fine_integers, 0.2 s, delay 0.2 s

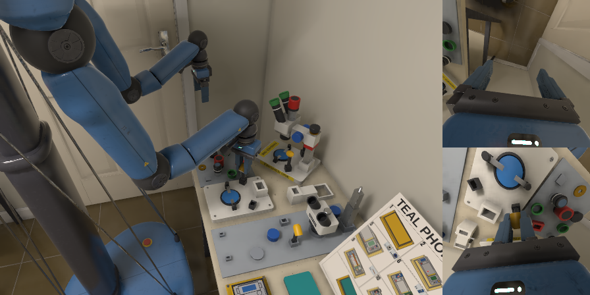R 471 -80 98, 0 0 -100, -58 81 0, 20. L 456 335 163, 0 0 -100, 0 100 0, 94. Base. Camera 160 -731 801, 26 72 -65, 94 -35 -1
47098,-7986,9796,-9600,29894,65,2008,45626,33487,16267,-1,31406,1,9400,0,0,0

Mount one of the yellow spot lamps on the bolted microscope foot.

47097,-7975,8172,-9593,29882,79,28,45726,33492,16201,-1,31417,0,9400,2,14,3
